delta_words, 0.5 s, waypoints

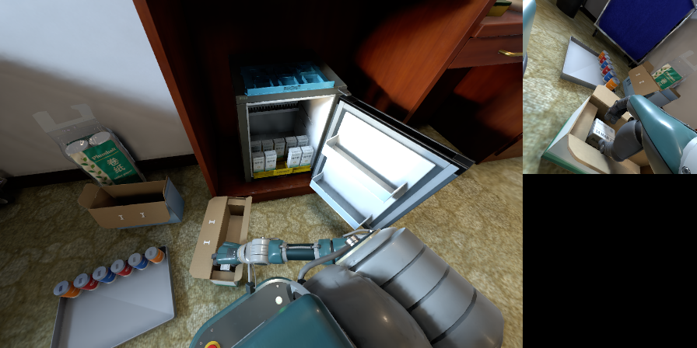R -141 797 178, -19 98 6, -98 -20 9, 37, tips 15 21 124, 24 73 125, 6 73 125, -10 40 66, -21 39 60. Base. Head -32 52. Camera 939, 0 79 61, 100 0 0

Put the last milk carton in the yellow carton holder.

R left 1 down 11 tipnear 1 tipright 16 open 4t500496500i500498500m500497500r500500500l500500500 B500500500 E501500
